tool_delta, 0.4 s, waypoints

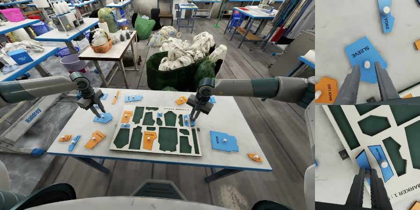R 228 587 397, 0 100 1, -78 -1 62, 12. L -367 574 427, 0 100 0, 42 0 91, 32. Base. Head 4 49. Camera 625, 0 75 66, 100 0 0

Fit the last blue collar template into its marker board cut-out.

R502499505500500500488 L499501524 B500500500 E500500
